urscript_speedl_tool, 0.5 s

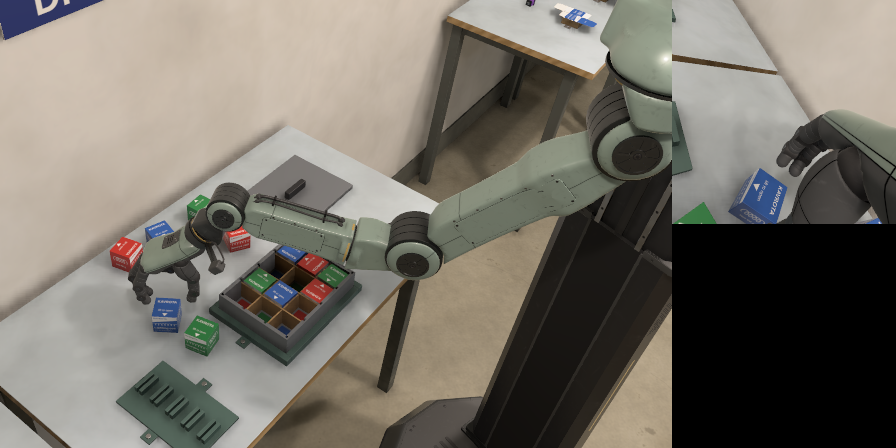R -236 1102 930, 1 100 1, -100 1 0, 68, tips 19 12 149, 31 99 150, 8 99 150, -13 49 80. Base. Camera 1189, 6 69 73, 100 -9 0

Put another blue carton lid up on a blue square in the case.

speedl(in_tool([0.007, 0.016, 0.020, 0.00, 0.00, -0.03]), a=5)
rq_move(104)
set_thumb([0.000, 0.000, 0.000])
set_index([0.000, 0.000, 0.000])
set_middle([0.000, 0.000, 0.000])
set_ring([0.000, 0.000, 0.000])
set_base([0.000, 0.000, 0.000])
